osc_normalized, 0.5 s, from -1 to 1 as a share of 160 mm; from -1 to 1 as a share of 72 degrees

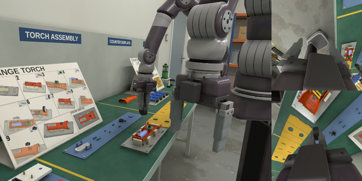R 385 -78 88, 1 -1 -100, 90 45 0, 16. L 285 385 176, 0 -1 -100, 65 -76 1, 94. Base. Camera 408 771 350, 2 -98 -22, -100 -3 5

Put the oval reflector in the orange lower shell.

[-0.232, 0.368, 0.022, -0.002, -0.005, 0.471, 0.74, 0.000, 0.002, -0.001, 0.000, 0.000, 0.000, -1.00, 0.000, 0.000, 0.000]
